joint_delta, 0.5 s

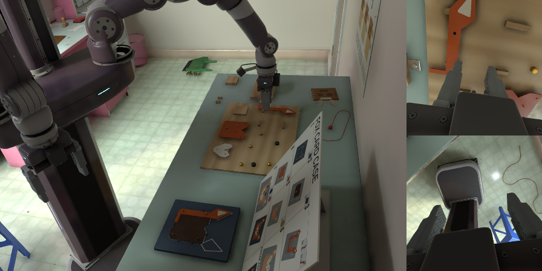R joints -5 6 33 130 0 10 5, 287 -168 222, 0 0 -100, 0 -100 0, 94. L joints 53 66 17 64 1 33 -29, 356 573 64, 1 -1 -100, 42 -91 1, 36. Torso joints 804. Base. Camera 962 -363 746, -58 57 -59, 75 65 -11

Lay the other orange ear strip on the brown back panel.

R501501500500498500501500 L531579458410493550471500 B500500500
